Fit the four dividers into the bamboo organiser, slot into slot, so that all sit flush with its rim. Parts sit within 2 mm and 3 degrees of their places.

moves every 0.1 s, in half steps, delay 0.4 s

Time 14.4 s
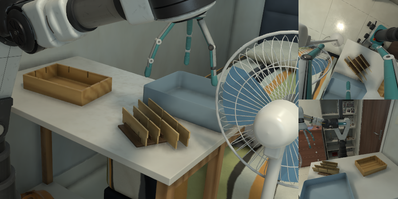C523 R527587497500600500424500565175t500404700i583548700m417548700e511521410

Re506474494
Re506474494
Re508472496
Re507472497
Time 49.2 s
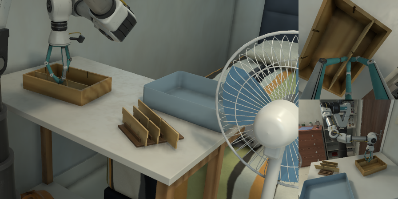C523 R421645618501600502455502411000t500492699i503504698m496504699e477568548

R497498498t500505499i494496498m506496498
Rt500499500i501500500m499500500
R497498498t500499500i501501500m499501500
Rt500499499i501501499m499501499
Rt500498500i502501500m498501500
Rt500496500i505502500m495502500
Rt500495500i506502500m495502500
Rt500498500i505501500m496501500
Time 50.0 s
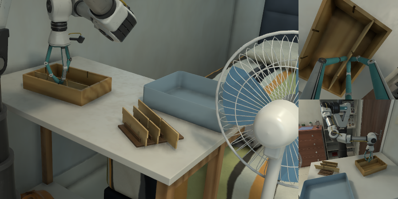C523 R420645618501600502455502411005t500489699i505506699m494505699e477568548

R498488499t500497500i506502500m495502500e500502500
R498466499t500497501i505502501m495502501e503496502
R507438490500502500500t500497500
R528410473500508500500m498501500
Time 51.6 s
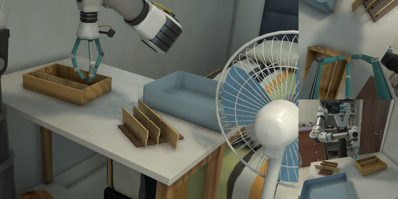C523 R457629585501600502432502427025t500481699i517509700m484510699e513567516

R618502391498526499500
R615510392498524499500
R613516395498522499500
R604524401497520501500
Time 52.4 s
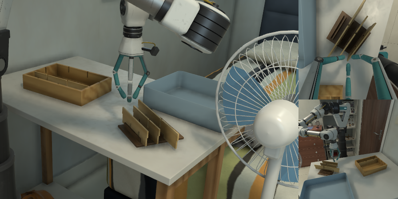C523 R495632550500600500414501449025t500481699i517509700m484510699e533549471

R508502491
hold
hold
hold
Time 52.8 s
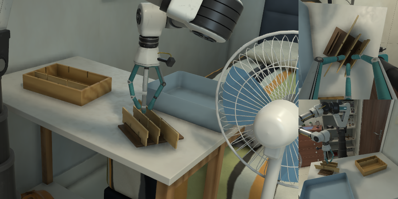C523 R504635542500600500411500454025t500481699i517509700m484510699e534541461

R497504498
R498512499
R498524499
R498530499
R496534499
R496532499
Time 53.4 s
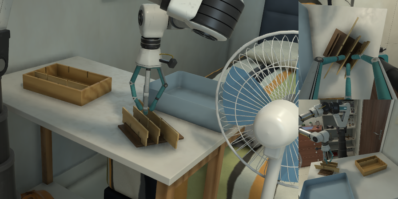C523 R505635542500600500411500454025t500481699i517509700m484510699e534541461

R498526499
R498518499
hold
hold
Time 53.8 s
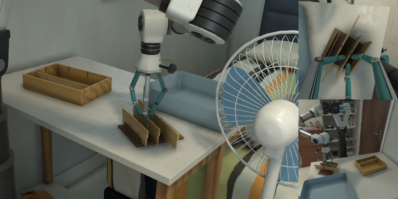C523 R505640542500600500411500454025t500481699i517509700m484510699e534544461

hold
hold
hold
hold
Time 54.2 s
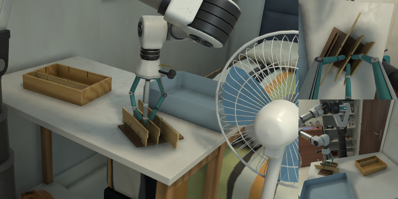C523 R505644542500600500411500454025t500481699i517509700m484510699e533545461

hold
R496498499
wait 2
Rt500504500i495497500m504498500
hold
Rt500504500m504498500
Rt500504500i495497500m504498500
Rt500504500i495497500m504498500
Rt500504500i495497500m504498500
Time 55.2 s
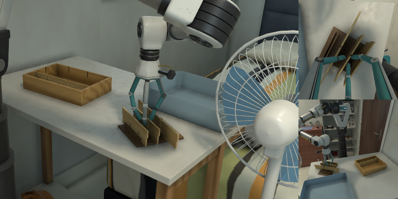C523 R505644542500600500411500454018t500484699i513507700m486508699e533545462

Rt500504500i495497500m504497500
Rt500499500i495497499m504497500
Ri495497499m504497500
Rt500506498i494496497m504497498
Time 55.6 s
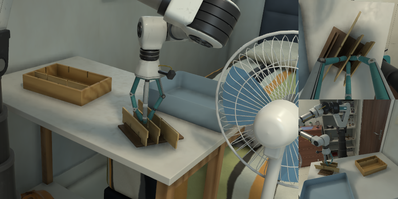C523 R505644542500600500411500454008t500489699i508505700m491506699e533545462

Rt500514496i486491493m513493494
Rt500521493i478487488m521488489
R497488501t500519492i477485487m522487488
R497470501t500519492
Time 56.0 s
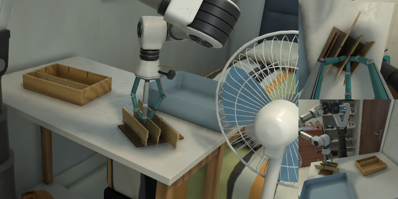C523 R505644542500600500411500454004t500488700i505503700m494503700e533545462

R497440501t500518493i478485488
R498408499
R490386508500494500500
R471378526500484500500
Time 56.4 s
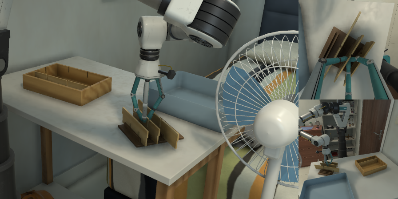C523 R505642542500600500411500454000t500491699i503504699m495504698e533545461

R444398552499468502500
R417436577497456501500
R399468598498444499500
R387488608498436499500e469576648
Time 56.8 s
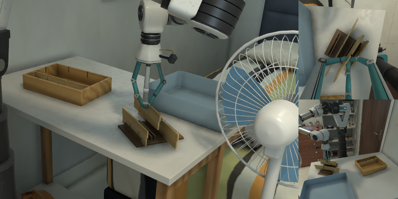C523 R504627543500600501413501451000t500491699i503504699m495504698e535539461

R385494611500430500500
R384496610500424500500
R385496611501420498500
R384496610501418498500
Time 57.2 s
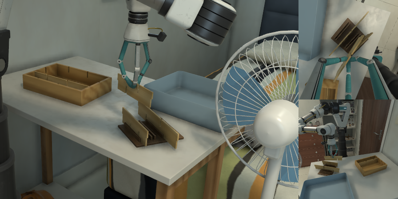C523 R489619557500600500430500429000t500491699i503504699m495504698e532551480

R382496612503416499500
R384498610502414501500
R384498610502414501500
R385498611503414499500
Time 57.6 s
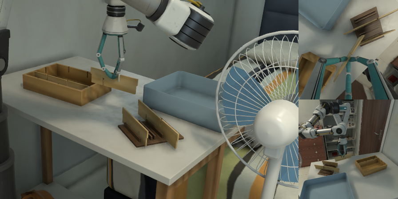C523 R471619575500600500466500406000t500491699i503504699m495504698e524558506

R385498611503416499500
R385498611503416499500
R384502610500418500500
R384508610502422501500
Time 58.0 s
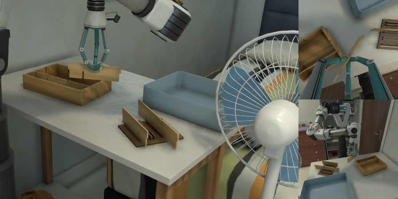C523 R453619594500600500514500401000t500491699i503504699m495504698e511559528

R385518608502426501500
R387528608503430499500
R396532599503438499500
R409534586503450499500
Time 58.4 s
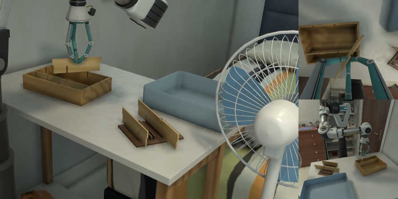C523 R434620612500600499557499418000t500491699i503504699m495504698e494555547

R428530568504464501500
R449524548504476501500
R468514529504484501500
R483506515
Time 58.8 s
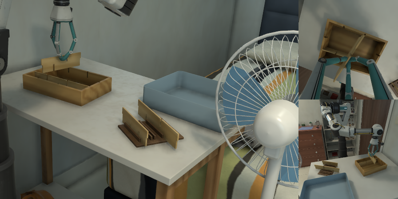C523 R417625628501600499582499443000t500491699i503504699m495504698e474550560

hold
hold
hold
hold
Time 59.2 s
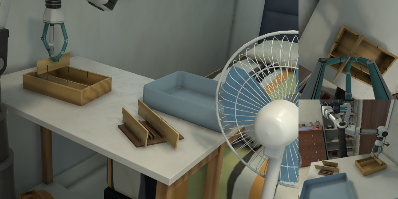C523 R411628635500600500588500453000t500491699i503504699m495504698e465549564

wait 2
R499502497
R499506497500498500500
R499514497502496501500
R499520497e497518493
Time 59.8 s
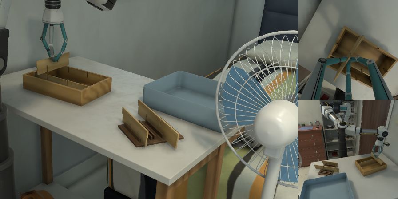C523 R410628635500600501588500453000t500491699i503504699m495504698e465549564

R499526497502496501500
R498528499
R498530499
R497528501
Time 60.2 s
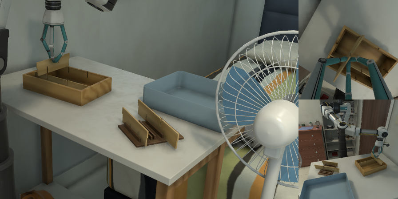C523 R411630635500600501589501454000t500491699i503504699m495504698e465550563

R497528498
R497524498
R498520499
R498514499
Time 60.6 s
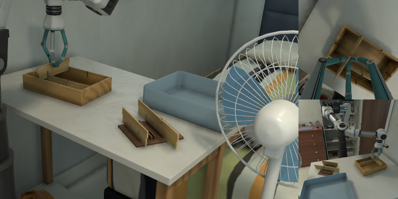C523 R411635635499600502589501455000t500491699i503504699m495504698e464553562

hold
hold
Rt500519493
hold
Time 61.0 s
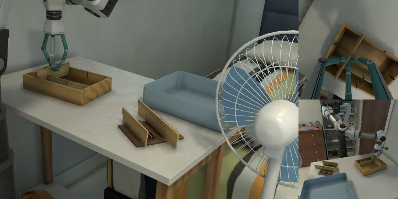C523 R411639635499600502589501455000t500491699i503504699m495504698e463554562

hold
R498500496
R498498496501500498500
R498496496
R497492498503500499500
R497492498
R497492498
hold
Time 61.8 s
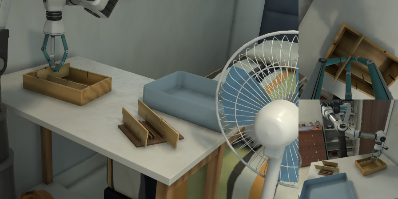C523 R411639635500600502589501455000t500491699i503504699m495504698e463554562

R497500498
R498504499
R498506499
R497506498
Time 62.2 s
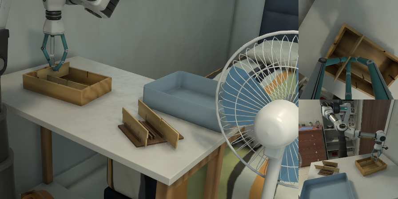C523 R411638635499600503589502455000t500491699i503504699m495504698e464554561

R497504498
hold
hold
hold
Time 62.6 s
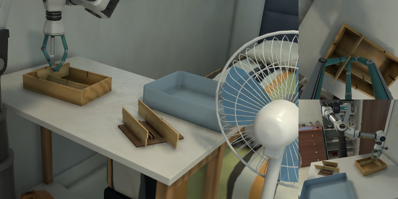C523 R411639635499600503589502455000t500491699i503504699m495504698e464555561

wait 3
R497500498
R497496498
R498492496501500498500
R498492496
R498492496
R497496498
R497500498
R498504499
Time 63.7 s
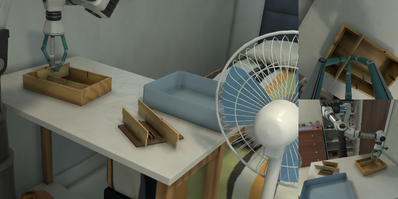C523 R411638635500600503589502455000t500491699i503504699m495504698e464554561

R498506499
R497506498
R497506498
hold
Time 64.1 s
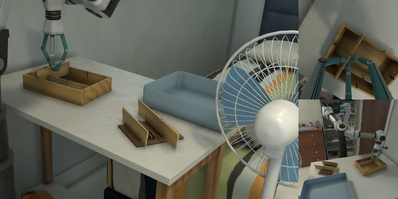C523 R411638635500600504589502455000t500491699i503504699m495504698e464554561

hold
hold
hold
hold
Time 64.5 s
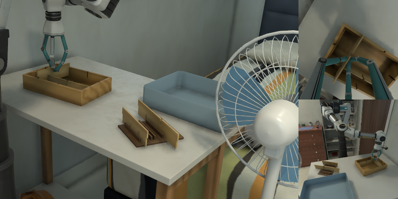C523 R411639635500600504589502455000t500491699i503504699m495504698e464555561

R497494498
R497486498
R497470498
R497456498
R498450499
R498452499
R498460499
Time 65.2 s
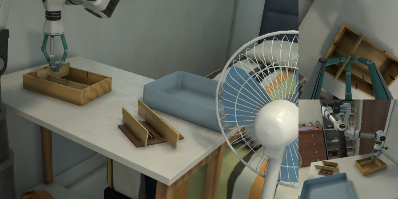C523 R411637635500600504589502455000t500491699i503504699m495504698e465554561

R498470499
hold
hold
hold
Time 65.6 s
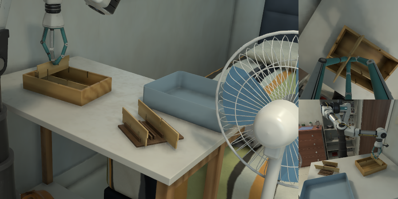C523 R411630635500600504589502455000t500491699i503504699m495504698e467551562

hold
hold
hold
hold
R497502498
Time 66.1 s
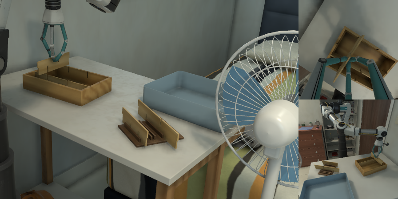C523 R411628635500600504589502455000t500491699i503504699m495504698e467550563

R497508498
R497516498
R498522499
R498526499
R498528499
R498528499
R498528499
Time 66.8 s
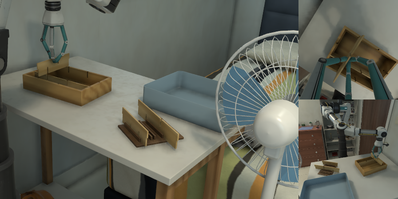C523 R411631635500600504589502455000t500491699i503504699m495504698e466551562

R496526499
R496524499
R497518498
R498512499
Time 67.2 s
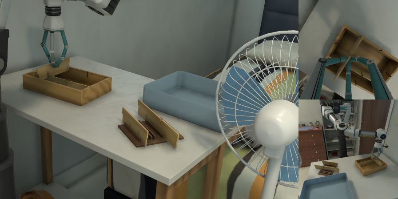C523 R411635635500600504589502455000t500491699i503504699m495504698e465553562

R498506499
hold
hold
hold
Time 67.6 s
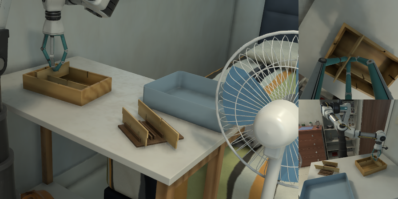C523 R411639635500600504589502455000t500491699i503504699m495504698e464554561

hold
R497502498
R497506498
R497514498
R498518499
R498520499
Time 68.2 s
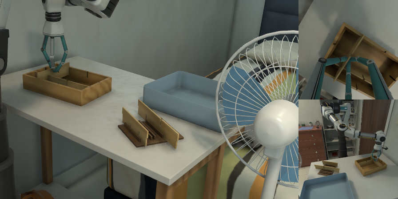C523 R411640635500600504589502455000t500491699i503504699m495504698e464554561

R498520499
R498516499
R498510499
hold
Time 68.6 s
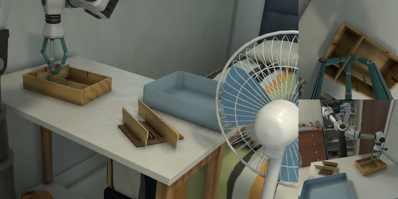C523 R411642635500600504589502455000t500491699i503504699m495504698e463555561

hold
hold
hold
R498500499
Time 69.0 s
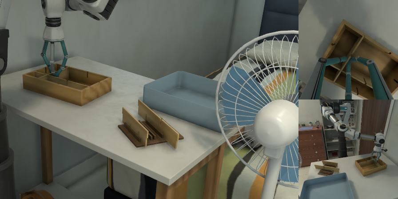C523 R411645635500600504589502455000t500491699i503504699m495504698e462556561

R499502497
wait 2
Rt500509497i488492495m511493496
R499500497t500500501i500500501m500500501
Rt500499500i501500500m499500500
Rt500499499i501501499m499501499
R499500497t500499499i501501499m499501499
Rt500498500i502501500m498501500
Rt500495500i507503500m496502500
Rt500495500i507502500m495502500
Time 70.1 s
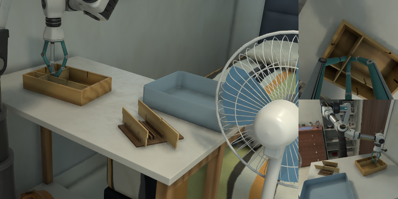C523 R411645635500600504589502455004t500489699i505505700m494505699e463556561

Rt500498500m496501500
Rt500501501m498501501
R497496501
hold
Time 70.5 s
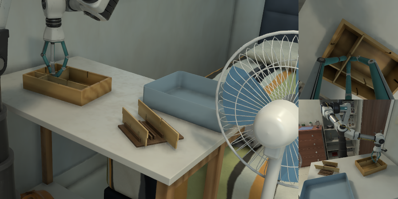C523 R411645635500600504589502455013t500485699i509507699m491506699e463557561

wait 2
R497474498t500498500i503501501m497501500
R501448496t500496500i504502501m496502500e516488501
R518418481500494500500i504502500
R542404463500488500500
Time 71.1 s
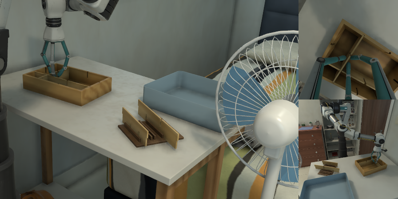C523 R411645635500600504589502455017t500485700i512508699m487508700e463556561

R571420437498480499500
R596450417497476501500
R610478403497472501500
R616492397497472501500
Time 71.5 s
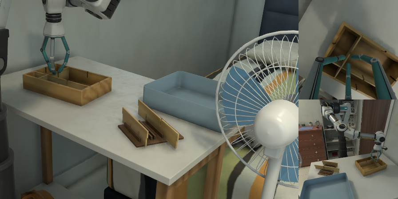C523 R412637634500600504590502457025t500481700i516509700m484510700e470554560

R619498394496470499500e625504410
R619498394497468498500e616500405
R618498396497466498500
R618498396497464498500
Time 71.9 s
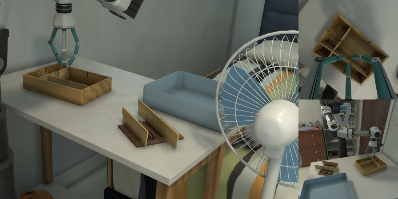C523 R428629621499600504595502469026t500481700i517510699m484510700e492553550

R618498396496464499500
R618498396496464499500
R616498395497464501500
R618498396498464499500
